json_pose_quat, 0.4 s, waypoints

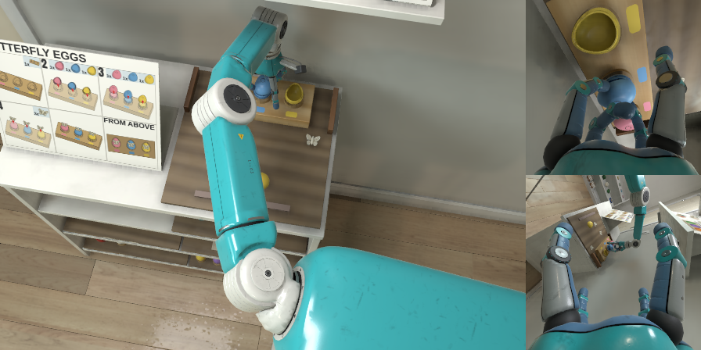R 426 -189 382, -9 95 -29, 90 20 38, 126, tips 0 -73 123, 72 0 123, 0 72 123, -72 0 123. L 600 399 100, -2 -1 -100, -84 -54 3, 44, tips 0 75 123, 16 0 122, 0 17 79, -37 0 126. Base. Camera -126 234 1221, 39 9 -92, 26 -97 1
{"right": {"position": [0.426, -0.189, 0.382], "rotation": [0.348, -0.409, -0.692, -0.482], "gripper": 0.126, "thumb": [0.000, -0.073, 0.123], "index": [0.072, 0.000, 0.123], "middle": [0.000, 0.072, 0.123], "ring": [-0.072, 0.000, 0.123]}, "left": {"position": [0.600, 0.399, 0.100], "rotation": [0.011, 0.876, -0.482, -0.007], "gripper": 0.044, "thumb": [0.000, 0.075, 0.123], "index": [0.016, 0.000, 0.122], "middle": [0.000, 0.017, 0.079], "ring": [-0.037, 0.000, 0.126]}, "base": [0.000, 0.000, 0.000]}

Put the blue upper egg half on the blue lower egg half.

{"left": {"position": [0.600, 0.401, 0.100], "rotation": [0.008, 0.876, -0.482, -0.005], "gripper": 0.045, "thumb": [0.000, 0.076, 0.123], "index": [0.007, 0.000, 0.118], "ring": [-0.028, 0.000, 0.125]}, "base": [0.001, 0.000, 0.000]}
